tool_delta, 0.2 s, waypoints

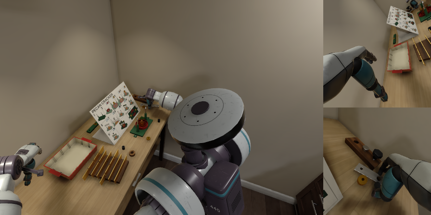R -51 1012 1271, 0 100 4, 8 -4 100, 13, tips 24 35 132, 26 82 134, 9 54 86. L -541 730 447, -28 95 9, 18 15 -97, 119, tips 21 14 152, 30 -130 154, 6 -130 154. Base. Camera 1011, 4 63 78, 100 -6 0

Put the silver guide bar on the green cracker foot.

R500500500500500500487t501513496i502487496m500500496 L500500500t500500500i500500500m500500500 B500500500
